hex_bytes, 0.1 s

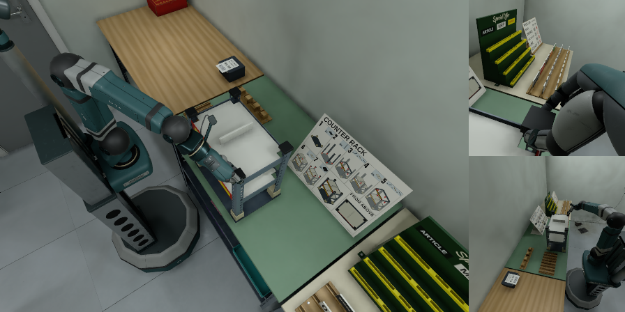R 9 725 398, 48 85 20, 48 -6 -87, 17, tips 18 24 124, 15 67 125, 7 45 63. Base. Camera 1908, 0 84 54, 100 0 0

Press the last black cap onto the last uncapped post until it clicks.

7EF7FE80B800800800F9B800800800800800800800800800800800800
